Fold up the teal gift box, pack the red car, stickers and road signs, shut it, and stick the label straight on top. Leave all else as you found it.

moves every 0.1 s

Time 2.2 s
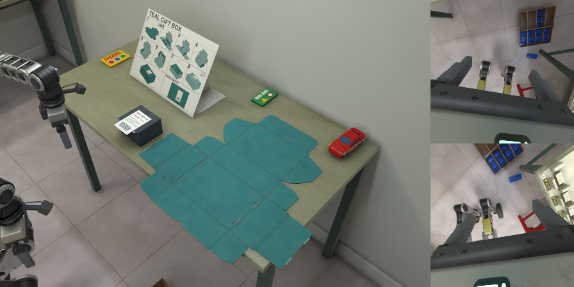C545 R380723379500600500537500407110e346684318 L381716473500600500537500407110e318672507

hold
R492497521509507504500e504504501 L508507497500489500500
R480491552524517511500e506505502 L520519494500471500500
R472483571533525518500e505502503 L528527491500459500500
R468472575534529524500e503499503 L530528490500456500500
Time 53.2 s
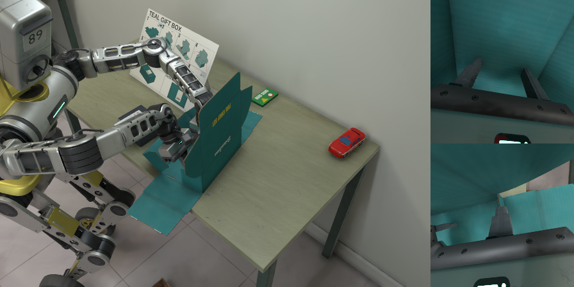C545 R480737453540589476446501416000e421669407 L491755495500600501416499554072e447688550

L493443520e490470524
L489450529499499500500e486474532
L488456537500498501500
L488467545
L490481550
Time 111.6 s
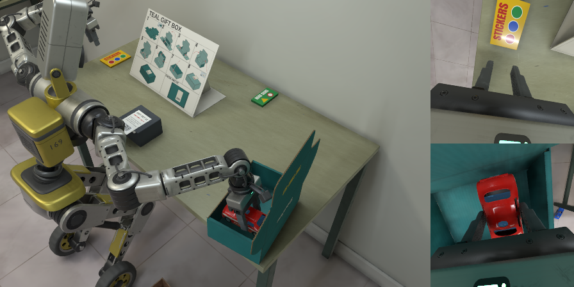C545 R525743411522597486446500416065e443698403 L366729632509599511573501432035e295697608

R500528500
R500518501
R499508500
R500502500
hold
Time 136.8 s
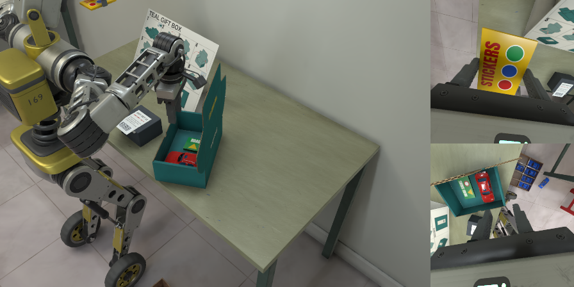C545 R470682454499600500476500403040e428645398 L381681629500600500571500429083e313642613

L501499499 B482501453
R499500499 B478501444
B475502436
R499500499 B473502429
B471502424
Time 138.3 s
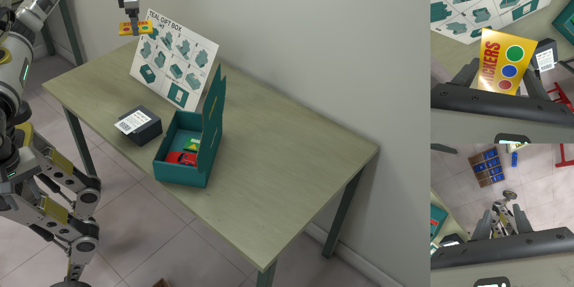C545 R391682383500600500422500437040e324645364 L427681575500600500514500401083e363642604

R502500501 L500500501 B501500488
B503500473
R499500499 B505500455
R499500499 L501500499 B507500442
L501500499 B508500437
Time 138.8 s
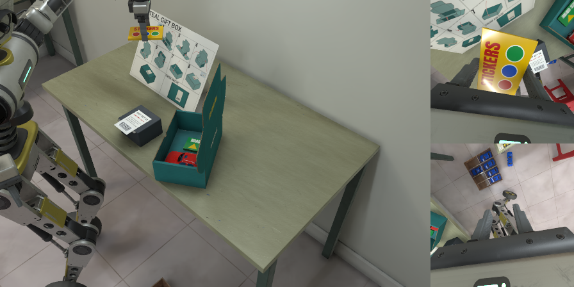C545 R383682378500600500417500445040e312645366 L437681566500600500504500400083e379642600

L501500499 B507499439
B506499449
B504500464
L499500501 B502500483
hold
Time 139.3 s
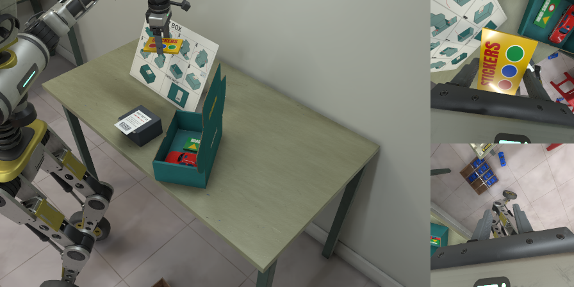C545 R366682371500600500408500461040e296645371 L455681546499600500485500401083e401642591

L499500502
R501500500
hold
hold
hold
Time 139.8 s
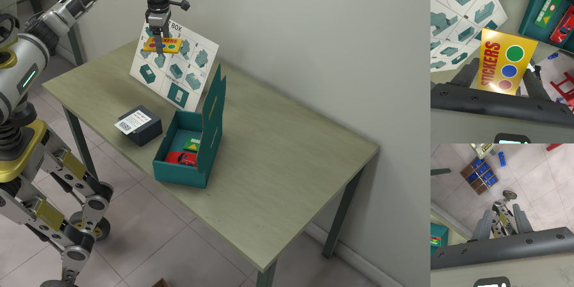C545 R367682371500600500408500461040e297645371 L454681546500600500486500401083e400642591

R524510511505490495500 L506511489
R547520522509481490500 L512523478500501500500
R559524526511477488500 L516529473
R558523526511477488500 L515528474500501500500
R557522528511476488500 L514527475
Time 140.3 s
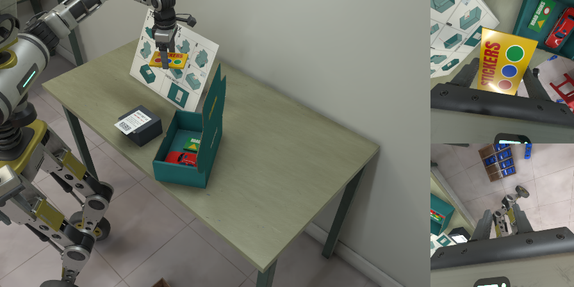C545 R389691381513598517425520437040e312651359 L460692536499600501484500401083e408644585

R558521528510475488500 L515527474500501500500
R559516530506473487500 L515527473500502500500e518504480
R558510533501471487500 L515527474e518505479
R557502536495468487500 L515527475499501499500e517509480
R556497538490466486500 L515528474e517510478
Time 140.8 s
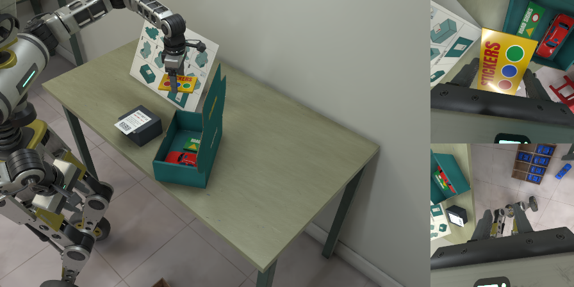C545 R419698397519593532472536411040e346666350 L468706522500600500482500402083e418647574

R556493538488466485500e581525514 L515528474500501500500e516509476
R555492538487466485500e576514523 L514527474500501500500
R555491538486465486500e570507529 L514527474
R554492539485465486500 L515527475500501499500
R554494538483465487500 L515527475500502499500
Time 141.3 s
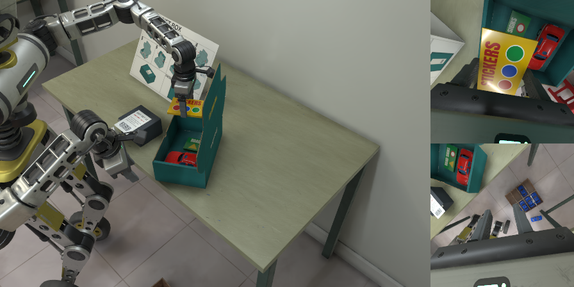C545 R449694418525594523540512409040e385674362 L475721508500600500481500402083e426654560

R554496538480464489500 L513525476
R554497537476463491500 L508515484
R554498537473463492500 L503505495
R553499537472463492500
R549499534473466493500
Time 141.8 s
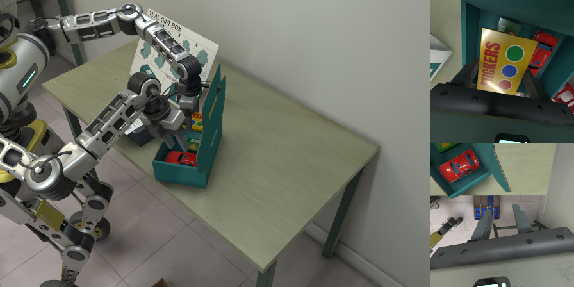C545 R477692438531595501587472459040e411666391 L479728502500600500480500402083e429659552

R531500520482479495500
R512500506493492498500
L500499499
hold
L500500500
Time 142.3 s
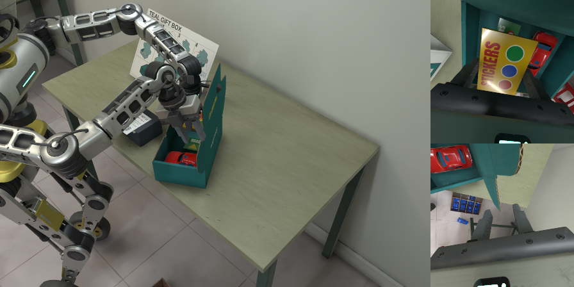C545 R485692443535593492591464481040e415662400 L479728502500600500480500402083e429659552

R500500500
L503508500500501500500
L509522500499502500500
L509535500
L505539500
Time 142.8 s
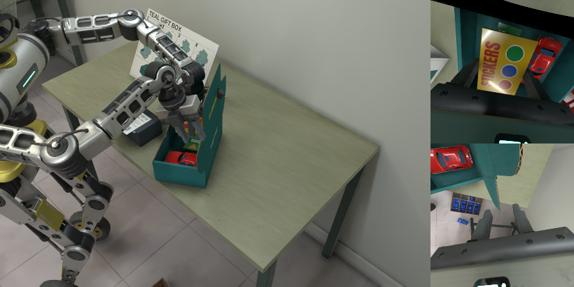C545 R485692443535593492591464481040e415662400 L482736502500600499478499402083e430664550

L501540500e502520491
L500540500e501520491
L500534500e501517491
L500523500e501513493
L500512500
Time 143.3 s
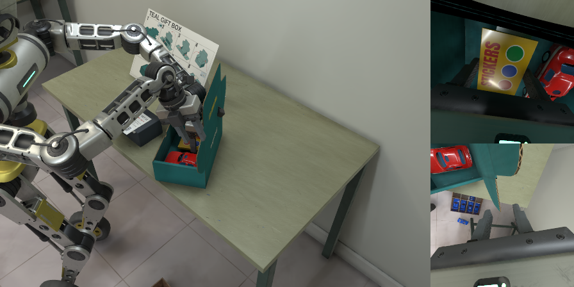C545 R485692443535593492591464481040e415662400 L482755502500600500478500402083e430673545

hold
hold
L500500500
hold
L500500500500500500516
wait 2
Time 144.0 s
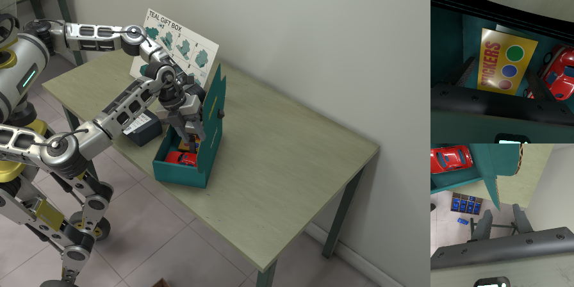C545 R485692443535593492591464481040e415662400 L482756502500600500478500402099e430674545

hold
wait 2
L500486500
L499460500
L498441501500501500500
L497435502e497463514
